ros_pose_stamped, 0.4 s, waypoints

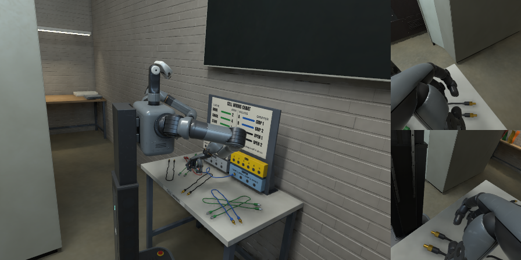R 299 -30 139, -25 -19 -95, -51 86 -4, 17, tips 17 22 108, 26 67 109, 6 44 75, -13 40 66. L 371 415 224, 23 44 -87, 97 -4 24, 8, tips 17 -29 107, 25 -63 108, 6 -44 75, -13 -41 67. Base. Camera -328 -1258 807, 43 86 -27, 90 -44 6
right_pose: {position: {x: 0.2989, y: -0.0300, z: 0.1395}, orientation: {x: 0.261, y: -0.952, z: 0.061, w: 0.148}}
right_gripper: {position: 0.0171}
right_thumb: {thumb_x: 0.0173, thumb_y: 0.0216, thumb_z: 0.1079}
right_index: {index_x: 0.0258, index_y: 0.0667, index_z: 0.1088}
right_middle: {middle_x: 0.0056, middle_y: 0.0437, middle_z: 0.0754}
right_ring: {ring_x: -0.0131, ring_y: 0.0399, ring_z: 0.0665}
left_pose: {position: {x: 0.3709, y: 0.4149, z: 0.2244}, orientation: {x: -0.676, y: -0.690, z: -0.247, w: 0.076}}
left_gripper: {position: 0.0077}
left_thumb: {thumb_x: 0.0173, thumb_y: -0.0293, thumb_z: 0.1073}
left_index: {index_x: 0.0255, index_y: -0.0633, index_z: 0.1085}
left_middle: {middle_x: 0.0056, middle_y: -0.0438, middle_z: 0.0747}
left_ring: {ring_x: -0.0131, ring_y: -0.0407, ring_z: 0.0666}
base: {forward: 0.0000, left: 0.0000, turn_left: 0.000}

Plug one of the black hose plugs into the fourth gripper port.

right_pose: {position: {x: 0.2990, y: -0.0289, z: 0.0598}, orientation: {x: 0.261, y: -0.953, z: 0.059, w: 0.144}}
right_gripper: {position: 0.0142}
right_thumb: {thumb_x: 0.0173, thumb_y: 0.0253, thumb_z: 0.1073}
right_index: {index_x: 0.0258, index_y: 0.0677, index_z: 0.1088}
right_middle: {middle_x: 0.0056, middle_y: 0.0437, middle_z: 0.0744}
right_ring: {ring_x: -0.0131, ring_y: 0.0409, ring_z: 0.0665}
left_pose: {position: {x: 0.3709, y: 0.4148, z: 0.2244}, orientation: {x: -0.676, y: -0.690, z: -0.247, w: 0.076}}
left_gripper: {position: 0.0080}
left_thumb: {thumb_x: 0.0180, thumb_y: -0.0285, thumb_z: 0.1078}
left_index: {index_x: 0.0254, index_y: -0.0636, index_z: 0.1082}
left_middle: {middle_x: 0.0056, middle_y: -0.0435, middle_z: 0.0745}
left_ring: {ring_x: -0.0131, ring_y: -0.0407, ring_z: 0.0671}
